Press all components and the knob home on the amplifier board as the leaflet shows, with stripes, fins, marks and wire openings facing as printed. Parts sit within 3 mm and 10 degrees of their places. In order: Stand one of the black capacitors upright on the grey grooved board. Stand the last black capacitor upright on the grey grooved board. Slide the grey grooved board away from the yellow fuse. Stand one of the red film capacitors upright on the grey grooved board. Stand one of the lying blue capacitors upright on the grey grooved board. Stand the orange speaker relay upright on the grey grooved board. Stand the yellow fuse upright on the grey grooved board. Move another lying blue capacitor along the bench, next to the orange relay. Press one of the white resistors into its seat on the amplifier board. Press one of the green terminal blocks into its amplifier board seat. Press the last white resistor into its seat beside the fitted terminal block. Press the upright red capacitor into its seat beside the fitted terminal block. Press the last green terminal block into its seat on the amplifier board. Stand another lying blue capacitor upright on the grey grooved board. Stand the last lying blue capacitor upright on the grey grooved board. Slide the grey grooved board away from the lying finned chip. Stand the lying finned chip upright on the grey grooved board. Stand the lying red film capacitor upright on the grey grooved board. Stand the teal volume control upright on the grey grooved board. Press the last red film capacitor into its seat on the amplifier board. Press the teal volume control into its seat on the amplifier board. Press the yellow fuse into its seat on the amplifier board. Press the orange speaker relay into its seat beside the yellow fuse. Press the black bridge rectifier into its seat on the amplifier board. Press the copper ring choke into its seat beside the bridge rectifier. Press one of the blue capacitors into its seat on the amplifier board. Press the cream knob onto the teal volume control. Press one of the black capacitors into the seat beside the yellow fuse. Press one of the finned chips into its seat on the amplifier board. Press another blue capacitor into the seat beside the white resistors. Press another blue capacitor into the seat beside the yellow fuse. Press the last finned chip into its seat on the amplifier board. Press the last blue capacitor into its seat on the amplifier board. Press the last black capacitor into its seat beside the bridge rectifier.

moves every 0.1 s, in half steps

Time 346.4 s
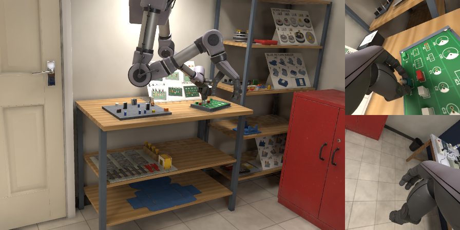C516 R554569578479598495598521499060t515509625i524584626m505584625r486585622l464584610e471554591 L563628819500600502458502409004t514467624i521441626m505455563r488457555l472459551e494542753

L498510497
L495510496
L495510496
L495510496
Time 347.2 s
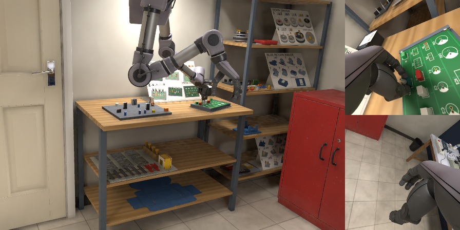C516 R554569578479598495598521499060t515509625i524584626m505584625r486585622l464584610e471554591 L563629819500600503458502409004t514467624i521441626m505455563r488457555l472459551e495542753

L493516492
L493518492i498525488
L493516492
L490520492
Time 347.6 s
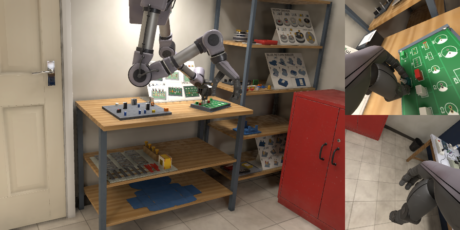C516 R555569579479598495598521499060t515509625i524584626m505584625r486585622l464584610e471554591 L563630819500600503458503409004t514467624i521441626m505455563r488457555l472459551e495542752

hold
Lt503476491
hold
L490518492
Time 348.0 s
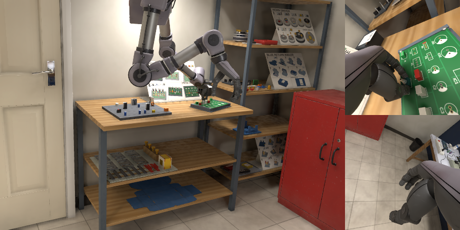C516 R555569579479598495598521499060t515509625i524584626m505584625r486585622l464584610e471554591 L563630819500600502458502409003t514467624i521441626m505455563r488457555l472459551e495542752

L492512495
L497504499t503482494i499519492
L497502499t501494498i499507498
Lt501500500i500499500
